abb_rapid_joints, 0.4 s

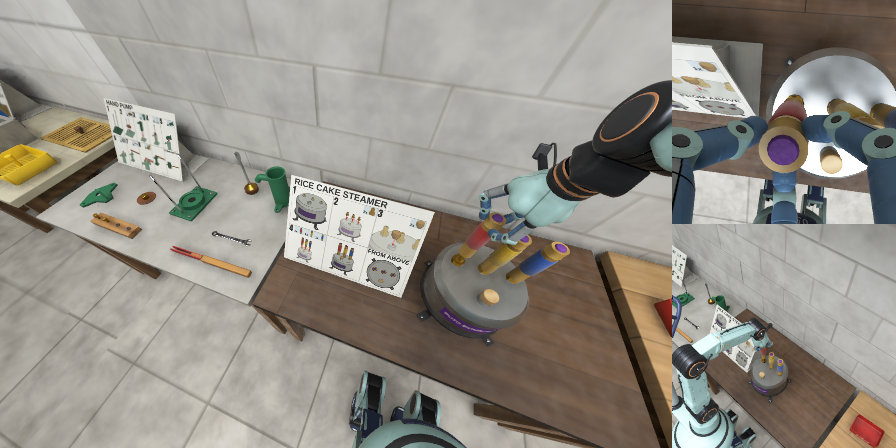R joints 1 -7 111 9 53 110, 413 20 354, 24 11 -96, -42 -89 -21, 28, tips 0 -21 145, 20 11 146, -19 11 146. Torso joints 225. Base. Camera 44 235 723, 56 20 -81, 34 -94 0
MoveAbsJ [1.4,-6.9,110.7,8.8,53.0,110.3], vmax, fine, tool0;
g_MoveTo 28.2;
Set_thumb [0.0,-21.5,145.4];
Set_index [19.5,11.4,145.5];
Set_middle [-19.0,11.5,145.7];
Set_torso [225.0];
Set_base [0.0,0.0,0.0];

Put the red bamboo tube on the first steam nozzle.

MoveAbsJ [1.4,-6.3,112.8,9.2,50.2,109.7], vmax, fine, tool0;
g_MoveTo 13.6;
Set_thumb [0.0,-2.3,135.6];
Set_index [-5.1,-3.3,130.8];
Set_middle [5.8,-2.8,130.7];
Set_base [-0.1,0.1,0.0];
